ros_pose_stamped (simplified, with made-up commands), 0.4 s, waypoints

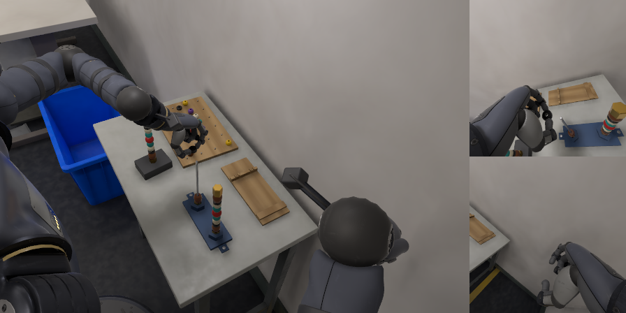R 478 -391 385, 0 0 -100, 100 0 0, 21, tips 16 22 106, 17 73 107, 6 44 74, -10 40 66, -22 39 59. L 479 66 222, 5 -25 -97, -98 -19 -1, 8, tips 17 -30 106, 18 -63 108, 7 -45 65, -10 -42 57, -22 -42 52. Base. Camera 143 -465 895, 45 50 -74, 78 -62 6
right_pose: {position: {x: 0.4781, y: -0.3914, z: 0.3851}, orientation: {x: -0.707, y: -0.707, z: -0.001, w: 0.001}}
right_gripper: {position: 0.0213}
right_thumb: {thumb_x: 0.0163, thumb_y: 0.0218, thumb_z: 0.1063}
right_index: {index_x: 0.0166, index_y: 0.0726, index_z: 0.1075}
right_middle: {middle_x: 0.0064, middle_y: 0.0437, middle_z: 0.0738}
right_ring: {ring_x: -0.0100, ring_y: 0.0402, ring_z: 0.0659}
right_little: {little_x: -0.0215, little_y: 0.0392, little_z: 0.0593}
left_pose: {position: {x: 0.4795, y: 0.0657, z: 0.2221}, orientation: {x: 0.764, y: -0.632, z: 0.101, w: 0.080}}
left_gripper: {position: 0.0084}
left_thumb: {thumb_x: 0.0174, thumb_y: -0.0305, thumb_z: 0.1062}
left_index: {index_x: 0.0182, index_y: -0.0629, index_z: 0.1077}
left_middle: {middle_x: 0.0066, middle_y: -0.0448, middle_z: 0.0647}
left_ring: {ring_x: -0.0105, ring_y: -0.0416, ring_z: 0.0573}
left_little: {little_x: -0.0218, little_y: -0.0416, little_z: 0.0519}
base: {forward: 0.0000, left: 0.0000, turn_left: 0.000}

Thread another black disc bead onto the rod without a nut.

right_pose: {position: {x: 0.4779, y: -0.3909, z: 0.3851}, orientation: {x: -0.707, y: -0.707, z: -0.001, w: 0.001}}
right_gripper: {position: 0.0211}
right_thumb: {thumb_x: 0.0165, thumb_y: 0.0225, thumb_z: 0.1060}
right_index: {index_x: 0.0172, index_y: 0.0727, index_z: 0.1074}
right_middle: {middle_x: 0.0065, middle_y: 0.0436, middle_z: 0.0733}
right_ring: {ring_x: -0.0101, ring_y: 0.0403, ring_z: 0.0654}
right_little: {little_x: -0.0208, little_y: 0.0386, little_z: 0.0595}
left_pose: {position: {x: 0.4737, y: 0.0559, z: 0.2154}, orientation: {x: 0.760, y: -0.636, z: 0.099, w: 0.087}}
left_gripper: {position: 0.0039}
left_thumb: {thumb_x: 0.0181, thumb_y: -0.0319, thumb_z: 0.1048}
left_index: {index_x: 0.0188, index_y: -0.0589, index_z: 0.1058}
left_middle: {middle_x: 0.0066, middle_y: -0.0449, middle_z: 0.0647}
left_ring: {ring_x: -0.0107, ring_y: -0.0417, ring_z: 0.0572}
left_little: {little_x: -0.0213, little_y: -0.0411, little_z: 0.0522}
